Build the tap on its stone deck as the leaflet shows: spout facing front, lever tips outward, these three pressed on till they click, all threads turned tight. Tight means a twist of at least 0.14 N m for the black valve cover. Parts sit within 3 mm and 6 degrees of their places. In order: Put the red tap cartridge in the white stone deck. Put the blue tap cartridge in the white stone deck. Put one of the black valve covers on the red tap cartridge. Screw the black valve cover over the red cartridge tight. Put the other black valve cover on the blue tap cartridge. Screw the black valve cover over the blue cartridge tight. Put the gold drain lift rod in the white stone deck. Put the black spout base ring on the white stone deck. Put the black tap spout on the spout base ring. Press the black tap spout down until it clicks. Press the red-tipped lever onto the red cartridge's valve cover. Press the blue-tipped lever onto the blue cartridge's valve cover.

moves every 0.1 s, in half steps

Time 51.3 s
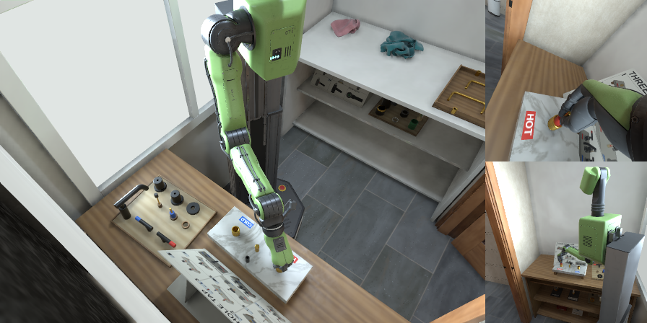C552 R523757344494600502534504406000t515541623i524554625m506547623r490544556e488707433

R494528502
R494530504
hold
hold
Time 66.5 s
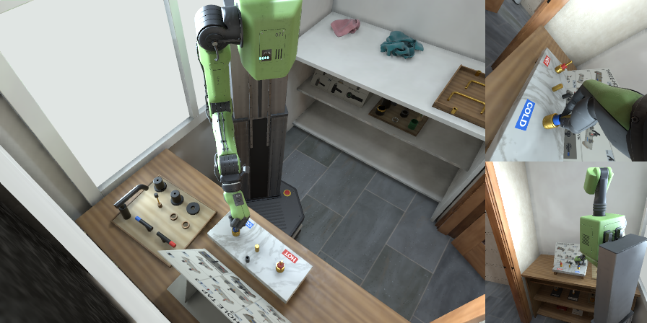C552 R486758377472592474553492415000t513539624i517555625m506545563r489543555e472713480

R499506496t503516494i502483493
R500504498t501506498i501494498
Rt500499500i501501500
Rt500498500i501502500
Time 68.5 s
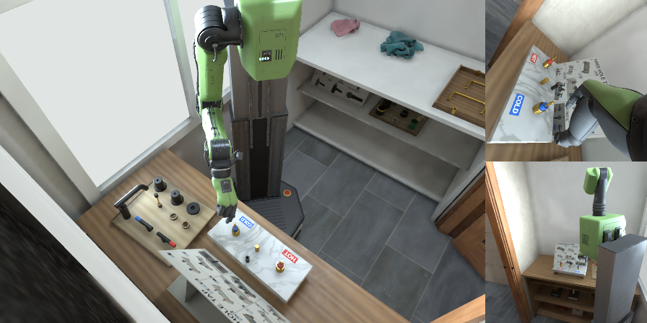C552 R476744383473595483541495409036t515512624i515582625m507543574r490540566e462712483

R420520556499522496500
R418526558499520496500
R418528556503518495500
R419530554507520496500
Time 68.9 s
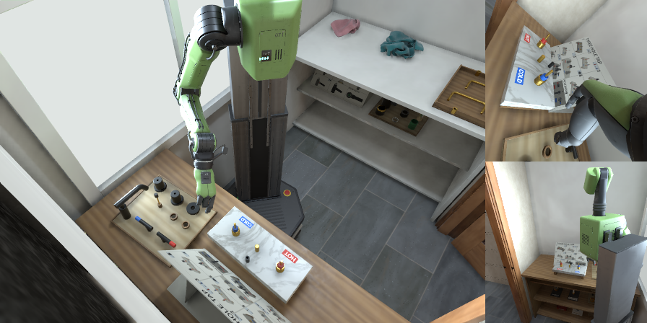C552 R457750398474596489524496403036t515512624i515582625m507543574r490540566e440703494

R421532551512522498500
R424532547514524499500
R429532543514528499500
R439528539514532499500
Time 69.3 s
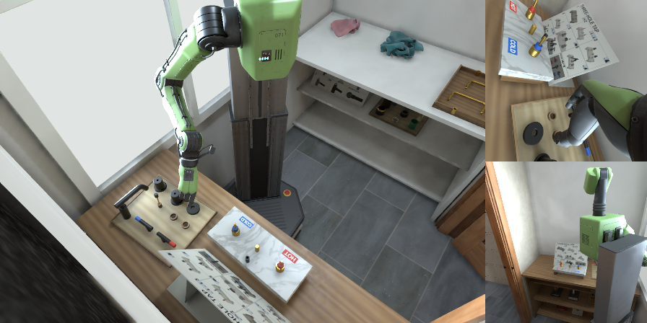C552 R440757409475597504504505400036t515512624i515582625m507543574r490540566e424692498

R446528536515532501500
R449526531513532501500
R451526531511532502500
R451526531511532502500
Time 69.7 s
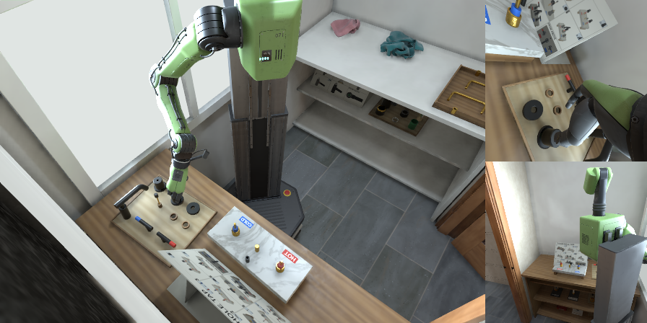C552 R430763417478596519480514403036t515512624i515582625m507543574r490540566e420689497

R453524530509532502500
R464518522507526503500
R475512516505518503500
R487504507
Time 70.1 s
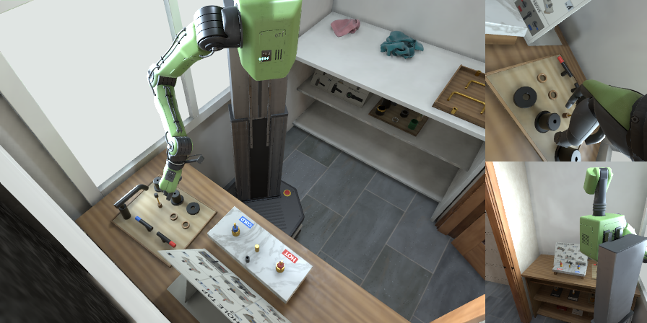C552 R422767422480594527463518409036t515512624i515582625m507543574r490540566e419688497

hold
R500498500500500500500
R502500500
hold
Rt500497501i501504501m499500504
Rt500490501i503511501m498505522
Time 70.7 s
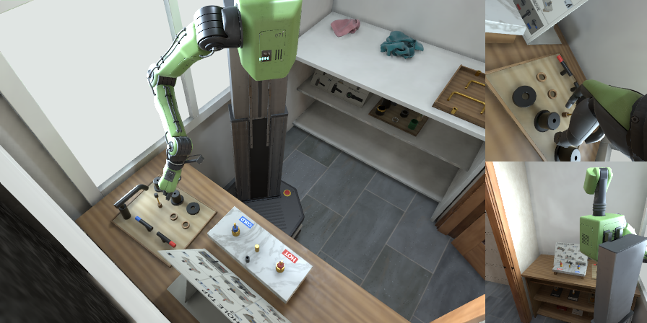C552 R422767422480594527463518409038t515511624i515584626m506543576r490540566e419688496

Rt500483500i506517500m498527543
Rt500481499i504516499m501552543
Rt500486498i502511498m502555525
Ri503505498m501533505
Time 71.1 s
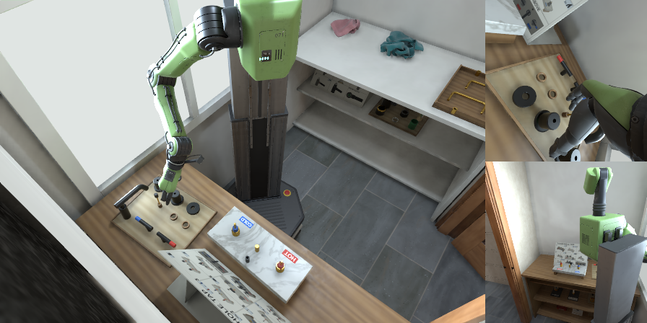C552 R422767422480594527463518409093t515490623i521604625m506591626r490540566e419688496

Rm500515499
hold
Rt500504501i501497500m500494500
Rt500512502i501490500m500487501
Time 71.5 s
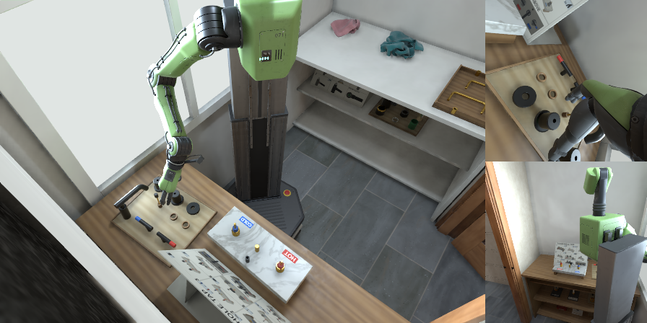C552 R422767422480594527463518409096t515488623i523600626m506603625r490540566e419688496

R500502500t500514501m500487500
R500504500t500513500i500495498m500488500
R500504502t500510500i500493499m500489500
R500506502500498500500t500505500i500491500m500495500
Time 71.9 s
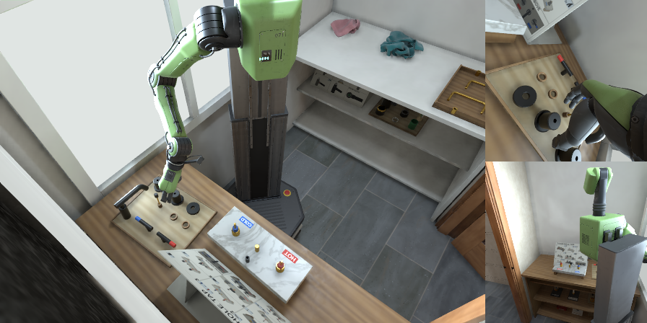C552 R422768422480594527463518409068t515505624i524590625m506586625r490540566e419688497

R500506502t500505500i500495500m500496500
R502506500t500504500i500497500
R502508500500498500500t500502500
R500508500t501507500i500495500m500496499r500500498
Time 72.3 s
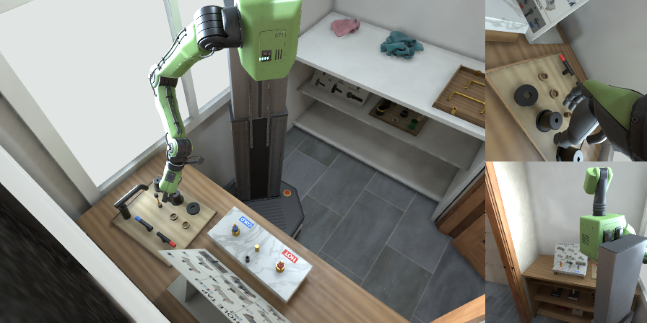C552 R422769422480594527465519408058t515510624i524583625m506582625r490540566e420689497

R500508502500498498500t500503500i500499500m500499500r500500499
R502508502t500499500m500501500r500500501
R500508502t500498500r500500501
R500508500t500498500
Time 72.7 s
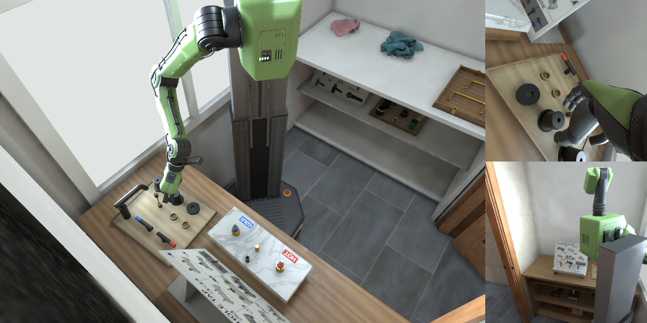C552 R423771422481594527466519408055t515512625i524582625m506582625r490540566e420689497

R500508500500498500500
R502506500
R502506500500498500500
R500508502
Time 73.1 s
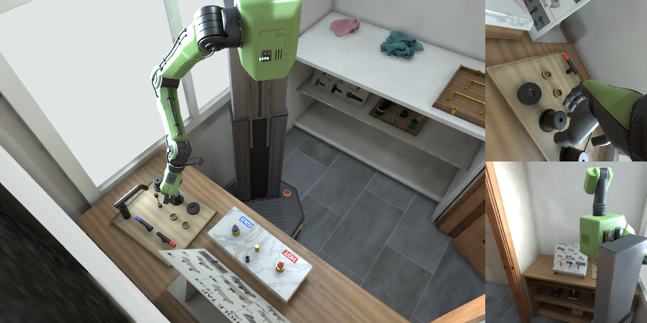C552 R423772422481594527467519408056t515511625i524582625m506582625r490540566e421690497

R500508502500498500500
R500512500
R502516500500498498500
R502520500500498498500
